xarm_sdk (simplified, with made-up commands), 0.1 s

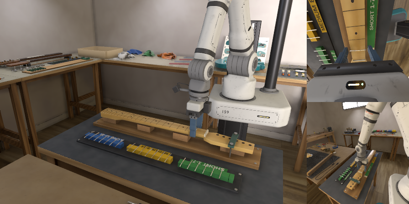R 405 -132 65, 1 0 -100, -99 14 -1, 62. Base. Camera 1168 -18 456, -88 -32 -35, -35 94 0
arm.set_servo_cartesian([405.2, -131.9, 65.5, -179.4, 0.1, -98.0])
arm.set_gripper_position(477)
base.move(0.0, 0.0, 0.0)

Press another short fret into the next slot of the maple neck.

arm.set_servo_cartesian([405.5, -131.4, 69.8, -179.5, 0.1, -98.0])
base.move(-0.1, 0.0, 0.0)
